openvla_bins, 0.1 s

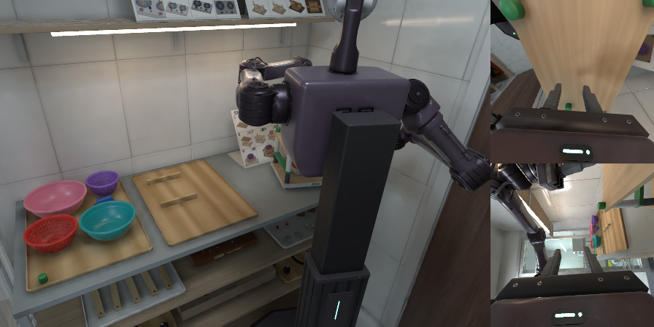R 377 -111 1290, -99 -9 6, -5 87 49, 44. L 301 -168 1488, 31 83 46, -3 -48 88, 42. Base. Camera 823, 2 -88 -48

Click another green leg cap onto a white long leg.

128 128 128 128 128 128 102 128 128 128 128 128 128 97 128 129 129
